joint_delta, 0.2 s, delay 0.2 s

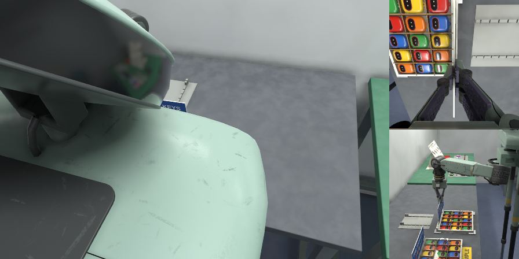R joints -91 109 78 118 66 90 -119, 587 180 135, 0 -4 -100, 100 0 0, 1. Torso joints 618. Base. Camera 28 -192 736, 60 27 -75, 31 -95 -9

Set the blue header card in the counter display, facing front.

R502495510503509493499499 B500500500
